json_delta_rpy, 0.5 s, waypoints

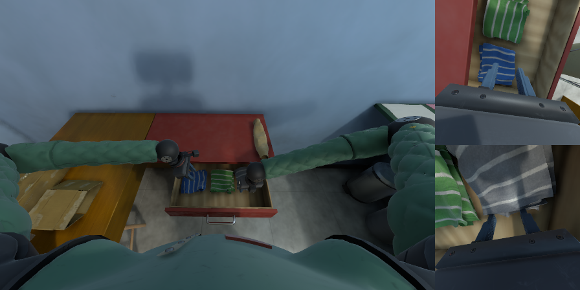R 433 -160 655, 0 5 -100, 10 -99 -5, 51. L 462 123 785, 0 -33 -94, -100 1 0, 39. Base. Head 0 52. Camera 136 1 1435, 62 0 -79, 0 -100 0

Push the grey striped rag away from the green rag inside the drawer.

{"right": {"position": {"x": 0.7, "y": -1.3, "z": 32.3}, "rotation": {"roll": 0.2, "pitch": 0.1, "yaw": -0.3}}, "left": {"position": {"x": 18.3, "y": -13.8, "z": 28.3}, "rotation": {"roll": 4.3, "pitch": -1.9, "yaw": -7.3}, "grip": 0.44}, "head": {"pan": 0.1, "tilt": -0.1}}
